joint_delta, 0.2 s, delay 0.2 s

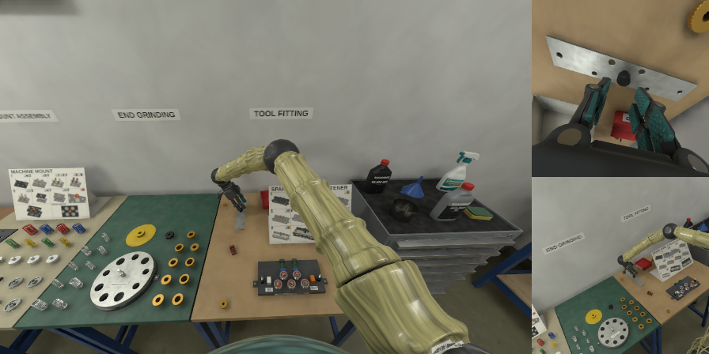R joints 98 2 34 56 -61 -74 -34, 912 -112 947, -11 -41 -90, 97 -26 0, 42. Torso joints 832. Base. Head -17 36. Camera 134 -26 1697, 78 -24 -58, -29 -96 0

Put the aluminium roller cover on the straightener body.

R481493494482502508502500 B500500500 E501500
